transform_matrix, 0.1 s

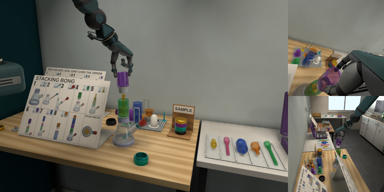R 490 -185 314, 1 2 -100, 89 -45 0, 29, tips 15 16 124, 15 76 125, 7 45 63. Base. Camera -213 -715 466, 82 50 -27, 52 -85 2
matrix: 0.449 0.894 0.008 0.490 0.893 -0.449 0.017 -0.185 0.019 0.000 -1.000 0.314; gripper: 0.029; thumb: 0.015 0.016 0.124; index: 0.015 0.076 0.125; middle: 0.007 0.045 0.063
base: 0.000 0.000 0.000

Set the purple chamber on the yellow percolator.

matrix: 0.441 0.897 0.000 0.491 0.897 -0.441 0.016 -0.185 0.014 -0.007 -1.000 0.306; gripper: 0.014; thumb: 0.016 0.029 0.122; index: 0.016 0.064 0.123
